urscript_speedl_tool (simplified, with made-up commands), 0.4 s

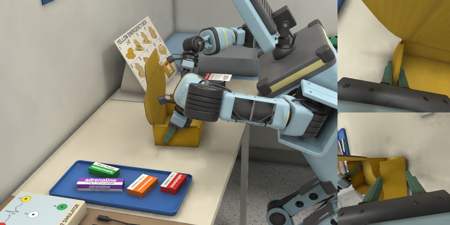R 22 769 1824, -27 77 -57, 1 60 80, 58. L -39 810 1516, -47 88 9, 18 0 98, 9. Base. Camera 1690, -2 42 91, 100 4 0

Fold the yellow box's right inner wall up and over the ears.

right: speedl(in_tool([0.003, -0.138, 0.070, -0.11, 0.01, 0.00]), a=5)
right: rq_move(126)
left: speedl(in_tool([0.000, 0.000, 0.000, 0.00, 0.00, 0.00]), a=5)
left: rq_move(255)
set_base([0.000, 0.000, 0.000])
